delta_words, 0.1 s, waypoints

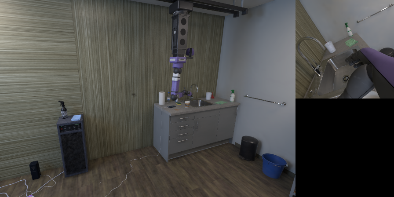R 699 536 2465, -2 44 90, 100 1 2, 93, tips 15 -10 121, 21 103 119, 4 105 123, -13 106 119, -28 102 98. Base. Camera 772, 0 24 97, 100 0 0

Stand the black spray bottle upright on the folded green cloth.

R left 1 tipaway 0t500500500i500500500m500501500r500500500l500500500 B469499500
